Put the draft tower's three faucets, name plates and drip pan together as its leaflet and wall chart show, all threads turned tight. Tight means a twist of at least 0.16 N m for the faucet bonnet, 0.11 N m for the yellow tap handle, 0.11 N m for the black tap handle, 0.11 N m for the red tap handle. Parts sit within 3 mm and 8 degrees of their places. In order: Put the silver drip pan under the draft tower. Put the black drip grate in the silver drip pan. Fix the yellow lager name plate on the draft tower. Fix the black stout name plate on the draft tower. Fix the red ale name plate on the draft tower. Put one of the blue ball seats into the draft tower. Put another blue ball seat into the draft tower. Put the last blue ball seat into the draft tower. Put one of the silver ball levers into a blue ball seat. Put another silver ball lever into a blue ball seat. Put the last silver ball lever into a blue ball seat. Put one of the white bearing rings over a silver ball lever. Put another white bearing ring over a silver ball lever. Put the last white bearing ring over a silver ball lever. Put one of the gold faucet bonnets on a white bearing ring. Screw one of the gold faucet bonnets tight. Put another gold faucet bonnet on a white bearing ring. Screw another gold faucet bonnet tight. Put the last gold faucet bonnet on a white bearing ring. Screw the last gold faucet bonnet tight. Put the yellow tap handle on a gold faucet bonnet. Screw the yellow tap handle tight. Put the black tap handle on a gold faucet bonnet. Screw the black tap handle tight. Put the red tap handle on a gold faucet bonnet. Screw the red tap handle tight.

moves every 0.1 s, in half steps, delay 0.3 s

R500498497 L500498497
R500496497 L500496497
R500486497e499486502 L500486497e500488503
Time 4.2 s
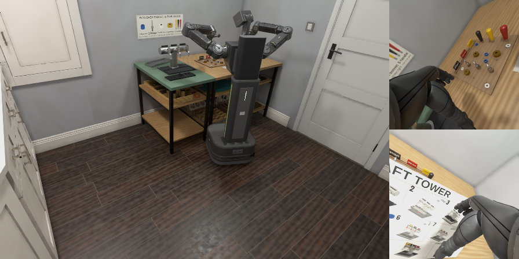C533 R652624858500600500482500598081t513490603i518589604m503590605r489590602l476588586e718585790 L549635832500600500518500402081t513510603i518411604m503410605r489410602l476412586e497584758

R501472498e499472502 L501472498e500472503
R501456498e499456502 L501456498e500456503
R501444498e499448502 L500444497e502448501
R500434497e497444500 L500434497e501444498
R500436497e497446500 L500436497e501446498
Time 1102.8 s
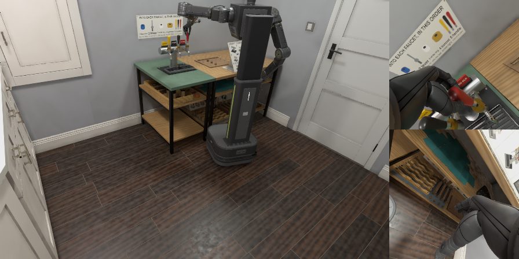C533 R677715779520598498460510591081t513490603i518589604m503590605r489590602l476588586e690611715 L495607833499600502557502418021t512479604i520445605m505445606r491464547l482465543e487546742

L484492504498502501500
L482494505e502488504
Le501492502
L494496501
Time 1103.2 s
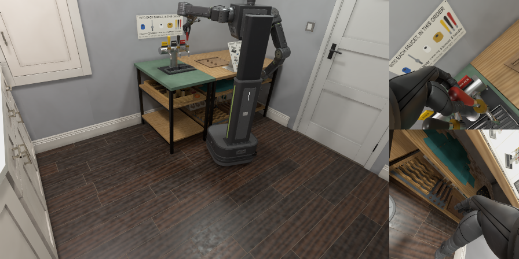C533 R677715779520598498460510591081t513490603i518589604m503590605r489590602l476588586e690611715 L493605834499600502557502418021t512479604i520445605m505445606r491464547l482465543e487545742

hold
hold
hold
L515502494500498504500
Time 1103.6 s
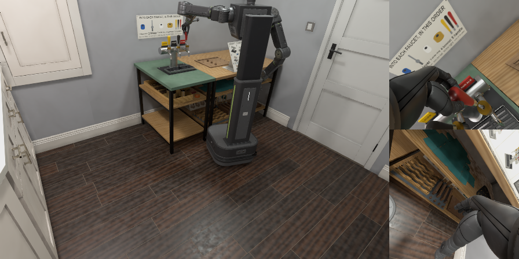C533 R677715779520598498460510591081t513490603i518589604m503590605r489590602l476588586e690611715 L491604835499600501557501418021t512479604i520445605m505445606r491464547l482465543e487544743

L526506493
L528508492500498504500
L520506494
L511504494
L504504495
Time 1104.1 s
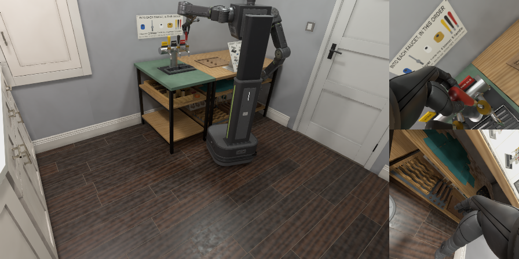C533 R677715779520598498460510591081t513490603i518589604m503590605r489590602l476588586e690611715 L493605834498600501557502418021t512479604i520445605m505445606r491464547l482465543e487544743

L501504497
L501506497t504478493
L502506499
L504506498
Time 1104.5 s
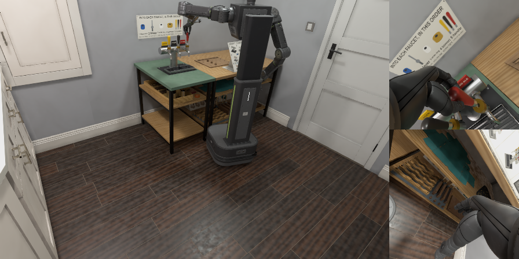C533 R677715779520598498460510591081t513490603i518589604m503590605r489590602l476588586e690611715 L495606834497600501558503418021t512479604i520445605m505445606r491464547l482465543e488545744

hold
hold
hold
L502500499500494500500
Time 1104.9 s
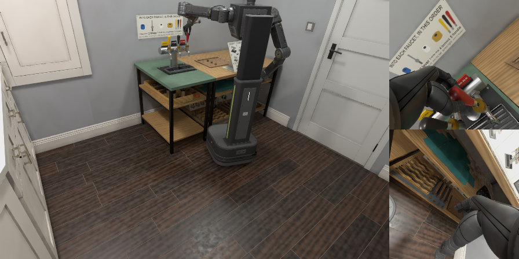C533 R677715779520598498460510591081t513490603i518589604m503590605r489590602l476588586e690611715 L495608834497600501558503418021t513479604i520445605m505446606r491464547l482465543e488545744

L502500499499490498500
L502500499500486496500
L502502499500484496500
L504502498500484496500
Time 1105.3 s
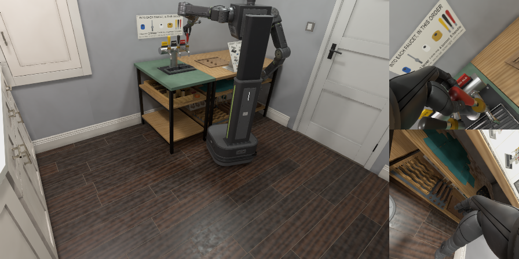C533 R677715779520598498460510591081t513490603i518589604m503590605r489590602l476588586e690611715 L495608834497600501559503419021t513479604i520445605m505446606r491464547l482465543e488545744

L504502498499492498500
L504500498499534498500t501478493
L504498498499580498500e489498461
L503498496499612498500
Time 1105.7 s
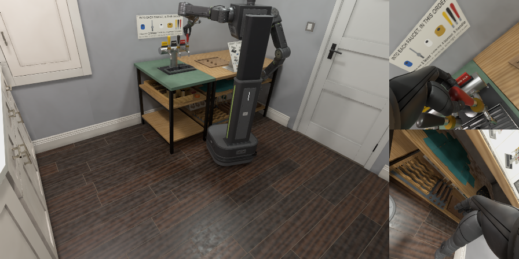C533 R677715779520598498460510591081t513490603i518589604m503590605r489590602l476588586e690611715 L495609834499600500566501425021t513479604i520445605m505446606r491464547l482465543e488546746

L500498496500622500500
L500498496502622499500
L499498498503620501500
L500498500504622498500
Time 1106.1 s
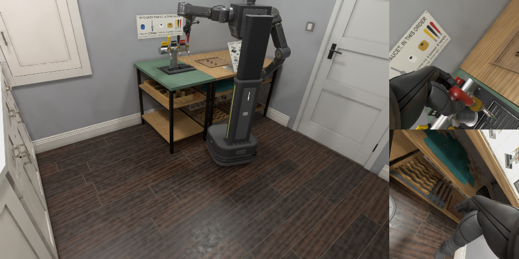C533 R677715779520598498460510591081t513490603i518589604m503590605r489590602l476588586e690611715 L496609834500600498527498404021t513479604i520445605m505446606r491464547l482465543e487546741

L501498502504628498500
L503498501503634496500e529532582
L504498500503636496500
L506498499503614496500
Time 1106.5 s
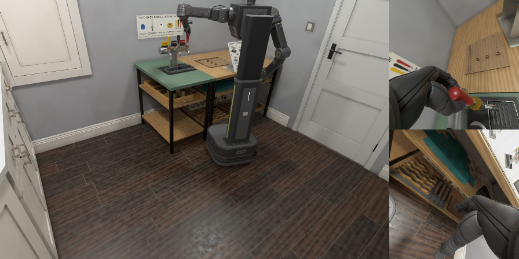C533 R677715779520598498460510591081t513490603i518589604m503590605r489590602l476588586e690611715 L495609833498600498459497409021t513479604i520445605m505446605r491464547l482465543e487548741

L506498499501570497500
L506498499499532498500
hold
hold
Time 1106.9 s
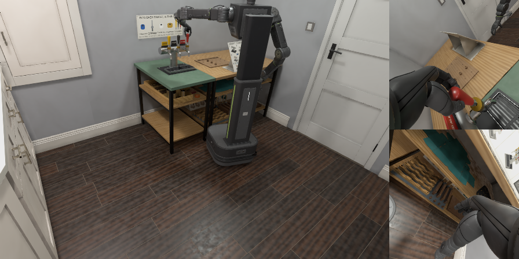C533 R677715779520598498460510591081t513490603i518589604m503590605r489590602l476588586e690611715 L495609834499600500409500459021t513479604i520445605m505446606r491464547l482465543e492553755

L501498497
Lt500483495i498510497m500507497
Lt500494499i499503499m500503499
Lt500501500i500499500m500499500
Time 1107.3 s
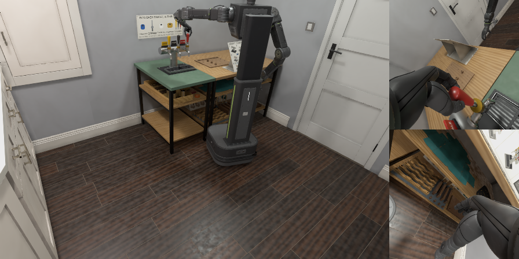C533 R677715779520598498460510591081t513490603i518589604m503590605r489590602l476588586e690611715 L495609834500600500406500467021t513479604i520445605m505446606r491464547l482465543e495554760

Lt500501500m500499500
Lt500501500i500498500m500498500
Lt500502500i500498500m500498500
Lt500505500i500495500m500493500r500501501l500500501
Lt500506500i500494500m500492500l500501503
Lt500503500r500502505
Lr500501504l501501504
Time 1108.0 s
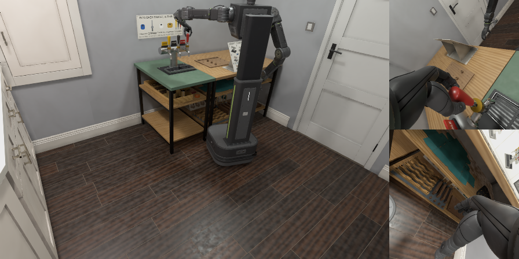C533 R677715779520598498460510591081t513490603i518589604m503590605r489590602l476588586e690611715 L495609834500600500406500466028t513482605i520441606m505443606r491464547l482465543e495554760

L502498499500492500500t500499500l501501503
L502498499501454502500m501500499r500500502l501501503e474488455
L499498498501410502500
L500498496500376500500r500500502
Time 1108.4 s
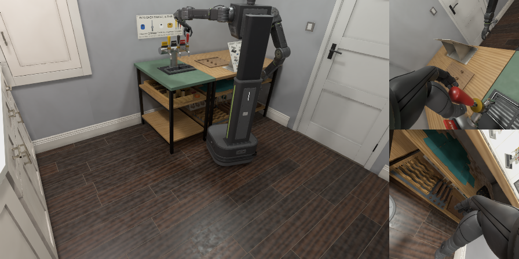C533 R677715779520598498460510591081t513490603i518589604m503590605r489590602l476588586e690611715 L495609834500600500406500466038t513486605i520436606m505435606r491466551l482467547e495554760

Re498500501 L499496494502362499500l500500501e464464404
L503494496504366498500r500500502
L506494499506374499500
L510496502506378499500
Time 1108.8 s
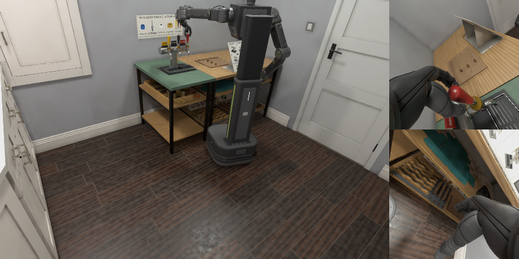C533 R677715779520598498460510591081t513490603i518589604m503590605r489590602l476588586e690611715 L494609834498600498435497424037t513486605i520436606m506436605r492466553l482468549e489552749

L507496501504376500500r500500501e499492498
L505494502504370500500
L502492504505364502500
L502492504506380503500e520492560
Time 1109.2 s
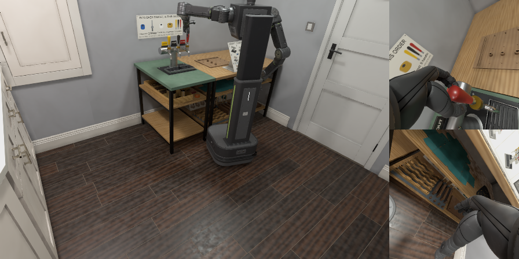C533 R677715779520598498460510591081t513490603i518589604m503590605r490590602l476588586e690611715 L495609833500600497504497400037t513486605i520436606m506436605r492466555l482468550e486545740

L501494502505422504500e517486545
hold
hold
hold
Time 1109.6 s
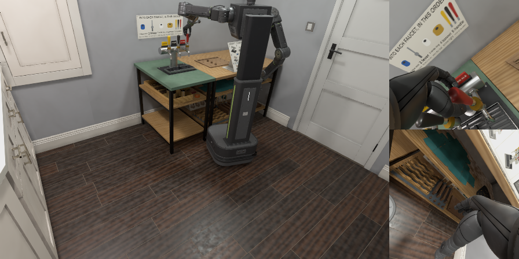C533 R677715779520598498460510591081t513490603i518589604m503590605r489590602l476588586e690611715 L495609834501600500569499428037t513486605i520436606m506436605r492466556l482468550e488545745

hold
hold
Le502488504
Le506476511
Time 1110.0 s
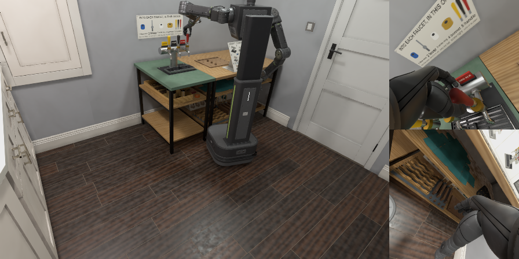C533 R677715779520598498460510591081t513490603i518589604m503590605r489590602l476588586e690611714 L495608834500600500575500434037t513486605i520436606m506436605r492466556l482468550e489544748

L504498498e508462512
Le511456512
hold
hold
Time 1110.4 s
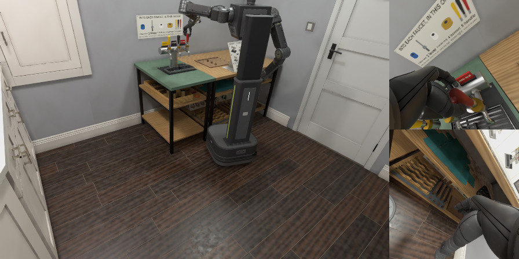C533 R677715779520598498460510591081t513490603i518589604m503590605r489590602l476588586e690611715 L495608834500600500575500434037t513486605i520436606m506436605r492466556l482468550e490542749

hold
hold
hold
L500498496t500495500i500505500m500504500
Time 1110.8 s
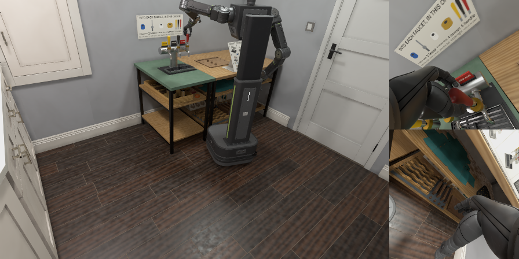C533 R677715779520598498460510591081t513490603i518589604m503590605r489590602l476588586e690611715 L495608834500600500575500434037t513486605i520436606m506436605r492466556l482468550e491537751

Li500506500
Lt500495500i500506500m500505500
L500498496t500495500i500506500m500504500
Li500506500m500504500
L501498497498508501500t499500500i500501500m500504501e495506491
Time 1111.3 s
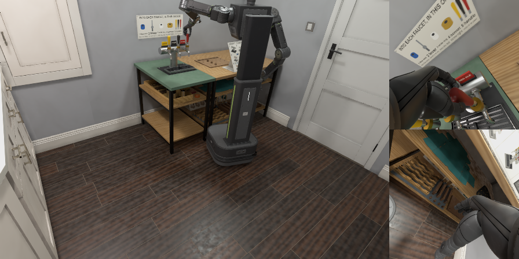C533 R677715779520598498460510591081t513490603i518589604m503590605r489590602l476588586e690611715 L495608834500600500575500434029t513482605i520441606m506439605r492466556l482468550e491537750

L504500498498546501500m500505500e483528468
L504500498500588500500t500497499i500504499m499500500
L501500497499616498500t501488497i499508498m500503498r500500499l500500499
L499498498502622499500t501479494i499511497m500506497r500500497l501500498
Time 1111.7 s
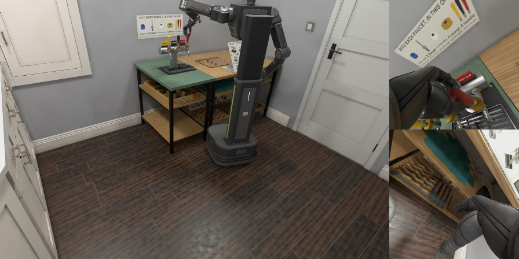C533 R677715779520598498460510591081t513490603i518589604m503590605r489590602l476588586e690611715 L495608833500600500573500432025t513481605i520444606m506443606r492466556l482468550e491537750

L500498500502620499500t502475492i498514496m500509496
L498496501504616498500l501500498
L499496503504618498500t502477493r500500498l501500498
L498496501504624498500r500500498e509534536
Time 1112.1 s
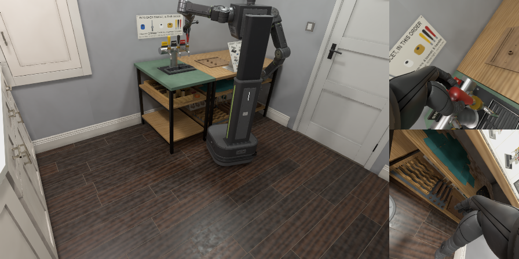C533 R677715779520598498460510591081t513490603i518589604m503590605r489590602l476588586e690611715 L495609833500600497510498401022t513479604i521444606m506444605r492466553l482468548e487542741

L503496501503634496500r500500498l500500498
L505496502503642496500
L508496503503634494500r500500498l500500498
L509496500502594495500
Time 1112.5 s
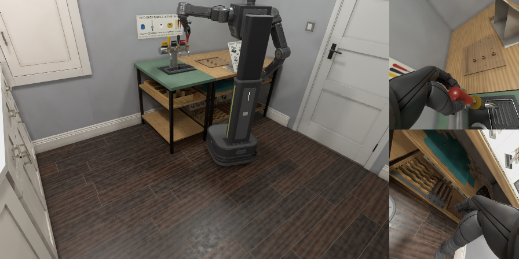C533 R677715779520598498460510591081t513490603i518589604m503590605r489590602l476588586e690611715 L494609833498600498443497418022t513479605i521444606m506445605r492466551l483467546e488547745

hold
L507496496r500499498l500499499
L504496495500506500500
hold
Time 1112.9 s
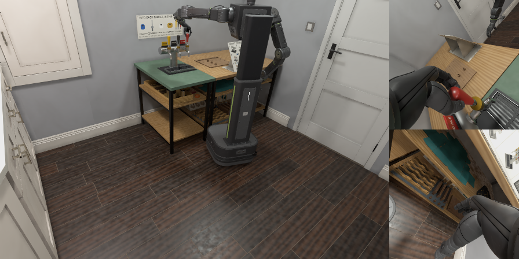C533 R677715779520598498460510591081t513490603i518589604m503590605r489590602l476588586e690611715 L494609834500600500407500462022t513479605i521444606m506445605r492467549l482467544e493551758

hold
Lt502478493r500499499
Lt501489497i499507498m500504498
Lt500501500i500499500m500499500r500501500
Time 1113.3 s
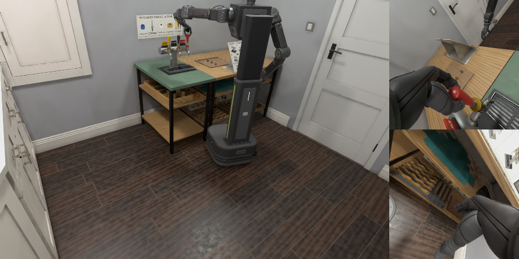C533 R677715779520598498460510591081t513490603i518589604m503590605r489590602l476588586e690611715 L495609834500600500406500467022t513479605i521444606m506444605r492466548l482466544e495552760

Lr500501501
Lt500501500i500498500m500498500
Lt500501500i500498500m500498500
Lt500503500i500497500m500497500
Lt500506500i499493499m500493500r500500503l500500501
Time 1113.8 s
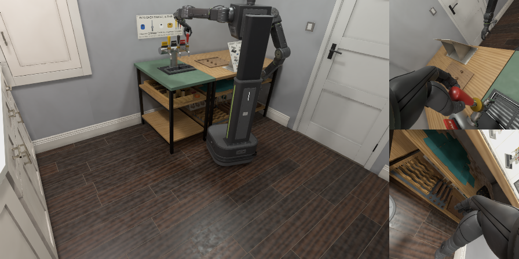C533 R677715779520598498460510591081t513490603i518589604m503590605r489590602l476588586e690611715 L495608834500600500406500467025t513481605i521443606m506443605r492466548l482466544e495552760

Lt500504500i499494499m500495500l500501504
Lr500501503
Li500499500r500501503
L502498499500470500500r500500502e484488470
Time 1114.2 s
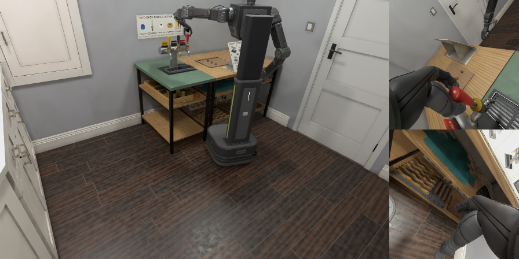C533 R677715779520598498460510591081t513490603i518589604m503590605r489590602l476588586e690611715 L495608834500600500406500467035t513485605i520437606m506438605r492466550l482467544e495552760

L500498500501426502500i500501500r500500502l500500501
L498498496501386502500l500500501
L497498495501366502500r500500502l500500501e461462399
L500496496504366498500l501500501
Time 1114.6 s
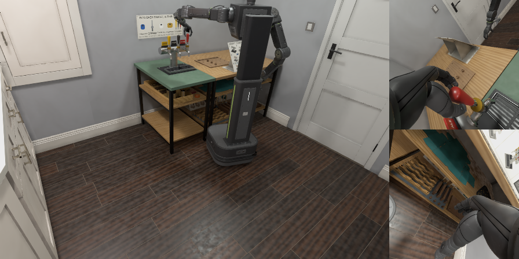C533 R677715779520598498460510591081t513490603i518589604m503590605r489590602l476588586e690611715 L495609834499600499412499453037t513486605i520435605m506436605r492467553l482467548e492551756

L505496497505374497500l501500502
L509496500505384497500e493466470
L509496500504386500500e496490484
L505496502504382500500e502502508
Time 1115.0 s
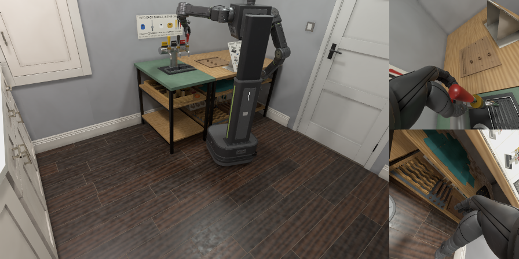C533 R677715779520598498460510591081t513490603i518589604m503590605r489590602l476588586e690611715 L494609833498600497461497408037t513486605i520436605m506436605r492467555l482468549e488546744

L501496502504372503500
L499494503505366504500
L501494502505392504500e520492555
L503494501505436504500
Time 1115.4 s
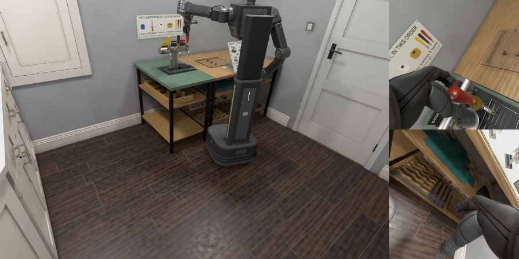C533 R677715779520598498460510591081t513490603i518589604m503590605r489590602l476588586e690611715 L495609833501600497528497404037t513486605i520436605m506436605r492467555l483468550e487543741

hold
L501498497
hold
hold
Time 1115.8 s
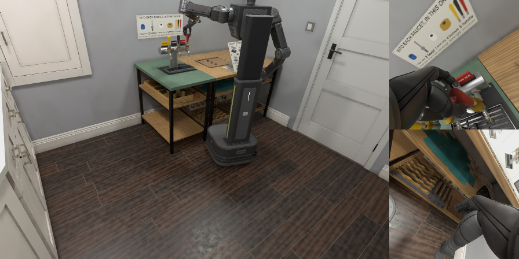C533 R677715779520598498460510591081t513490603i518589604m503590605r489590602l476588586e690611715 L495608834500600500575500433037t513486605i520436605m506436605r492467555l483468550e489542748

hold
Lt500499500i500501500
L503498496t500495500i500505500m500504500
L502498495
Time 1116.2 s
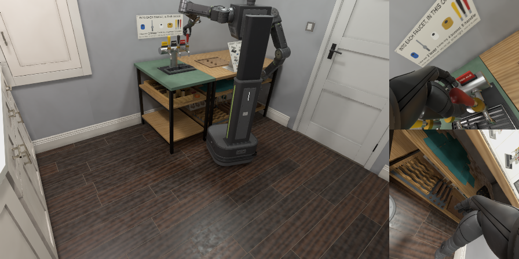C533 R677715779520598498460510591081t513490603i518589604m503590605r489590602l476588586e690611715 L494608834500600500575500434037t513486605i520436605m506436605r492467555l483468550e490542749

Lt500495500i500505500m500504500
Lt500495500i500505500m500504500
L502498499500506500500t499495500i500505500m500504500
L504498498499546498500t499500500i500501500m500504501
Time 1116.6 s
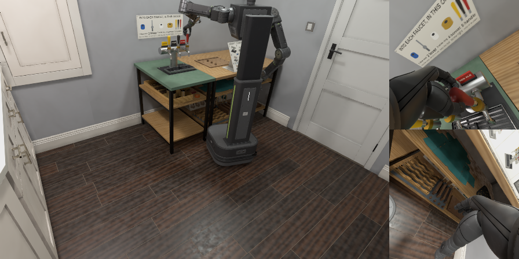C533 R677715779520598498460510591081t513490603i518589604m503590605r489590602l476588586e690611715 L494608834500600500575500434029t513482605i520440605m506440605r492467555l483468550e490542749

L504500498499590498500i500499500
L503500496499618498500t501490498i499505499m500503499l500500499e481504442
L501498497500626500500t502480495i499509498m499506497r500500498l500500498
L500496500503622501500t502475492i498513497m499508496
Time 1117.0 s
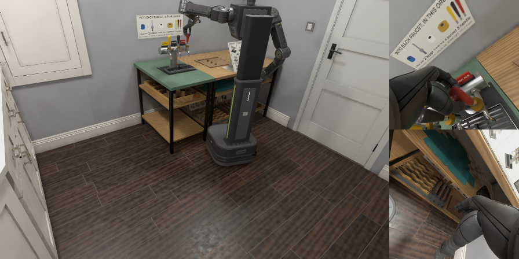C533 R677715779520598498460510591081t513490603i518589604m503590605r489590602l476588586e690611715 L495609834500600499559499420026t513481605i520442606m506443606r492467555l483468550e488542745

L499496503504618500500i498513496r500500497l501500498
L499496503504618498500i498515495m500509496l501500498
L501494502504626498500r500500498
L503494501503636496500r500500498l500500498
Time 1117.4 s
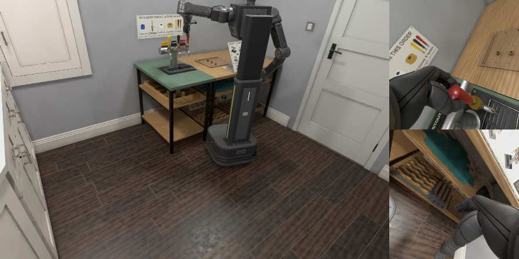C533 R677715779520598498460510591081t513490603i518589604m503590605r489590602l476588586e690611715 L495609833499600497492497400021t513477604i520442606m505445605r492467553l483467548e487544740

L505496502503642494500
L507494501503630494500r499500498l500500498
L509494500503590494500
hold
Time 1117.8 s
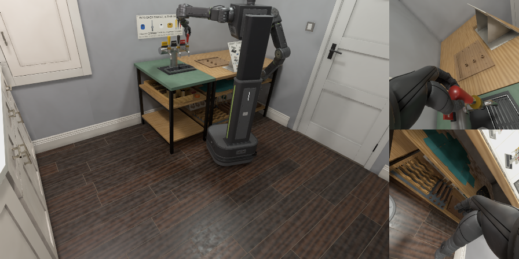C533 R677715779520598498460510591081t513490603i518589604m503590605r489590602l476588586e690611715 L494609833498600498433497426021t513478605i520443605m505445605r492467551l483467546e488549746

Li498514496r500499498l500499499
hold
hold
hold
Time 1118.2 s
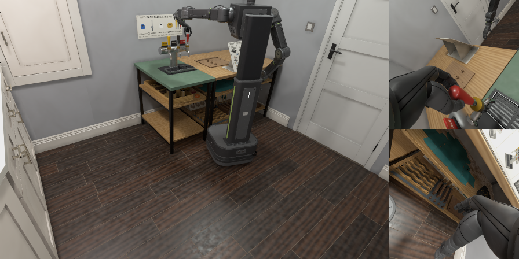C533 R677715779520598498460510591081t513490603i518589604m503590605r489590602l476588586e690611715 L495609834500600500406500466021t513477605i520443605m505445605r492467549l482467545e494553759

Lt501478492i498515495r500499499l500499499
hold
L504494498
hold
Li498515496r499499500
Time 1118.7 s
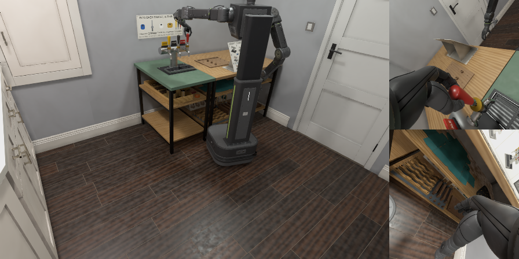C533 R677715779520598498460510591081t513490603i518589604m503590605r489590602l476588586e690611715 L495609834500600500406500466021t513477604i520443606m505445605r492465547l482466543e495553760

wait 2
Lt501485496i499510497m500506498
Lt500496499i500502499m500501499
Lt500501500i500499500m500499500
Lt500501500i500498500m500499500
Lt500501500m500498500
Lt500502500i500498500m500497500
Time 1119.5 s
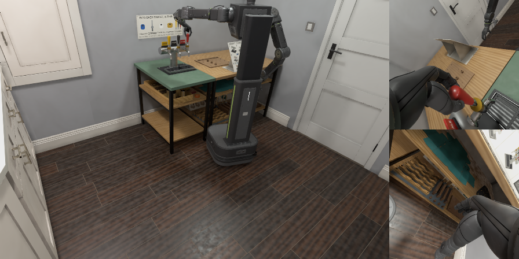C533 R677715779520598498460510591081t513490603i518589604m503590605r489590602l476588586e690611715 L495609834500600500406500466023t513478605i521442606m505444605r491465547l482465543e495553760

Lt500507500i499494500m500493500r500500501l500500501
Lt500506499i499495499r500500503l501502502
Lt500504499i500497499r500501503l500501504
Lt500501500r500501506l500501503
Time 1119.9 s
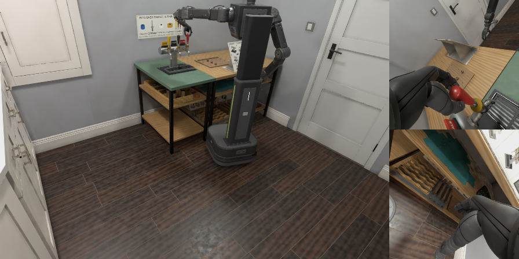C533 R677715779520598498460510591081t513490603i518589604m503590605r489590602l476588586e690611715 L495608834500600500406500466028t513481605i520439606m505441605r491465547l482465543e495553760

L502498499501486502500i500501500e492488488
L502498499499444503500r500501504l500500501
L499498498499402503500r500500502l501500501
L500498496501372502500l501500501
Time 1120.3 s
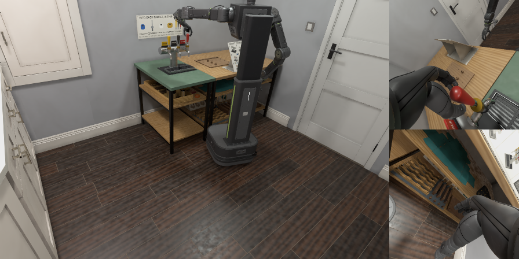C533 R677715779520598498460510591081t513490603i518589604m503590605r489590602l476588586e690611715 L495608834500600500406500466038t513486604i520435605m505436605r491466553l482467547e495553760

L500496496503364501500l501500501e468464408
L503496496506370499500l500500501
L506496499505378497500l500500501
L509498500505382497500l500500502e494484476
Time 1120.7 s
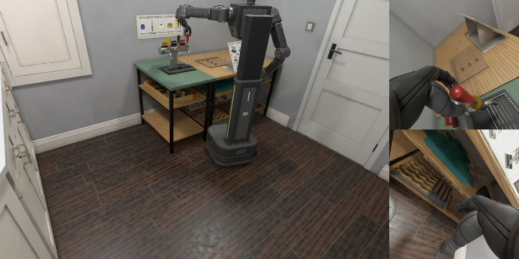C533 R677715779520598498460510591081t513490603i518589604m503590605r489590602l476588586e690611715 L494609834498600498438497422037t513486605i520436605m505436605r491466555l482467548e489550749

L507496501504378500500
L504494503505372502500
L502492504505364504500
L501494502505384504500
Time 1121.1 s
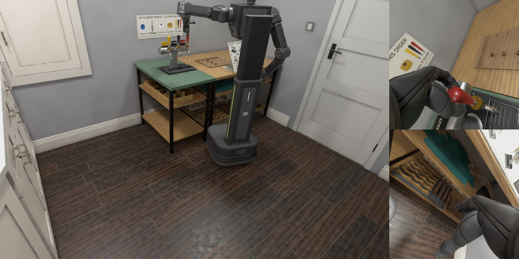C533 R677715779520598498460510591081t513490603i518589604m503590605r489590602l476588586e690611715 L494609833500600497505497400037t513486605i520436605m505436605r491466555l482467550e487544740

L501494502505426504500
L502496499502466504500
hold
L501498497
